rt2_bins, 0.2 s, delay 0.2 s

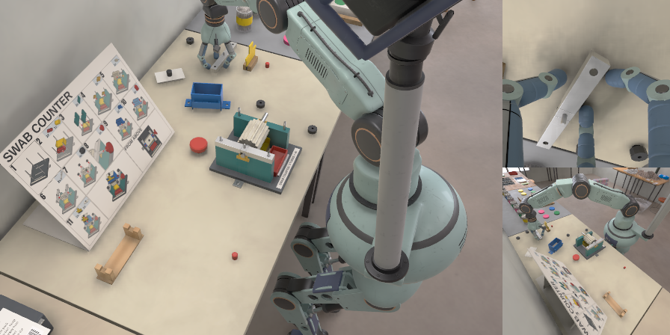R 544 -357 15, 0 0 -100, 100 -3 0, 47, tips 0 -31 147, 27 16 146, -27 15 146. Base. Camera -32 784 1013, 23 -60 -77, -92 -39 2

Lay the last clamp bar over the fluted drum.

0 128 128 128 128 128 128 188 128 130 128 126 127 128 130 127 128 128 128 128
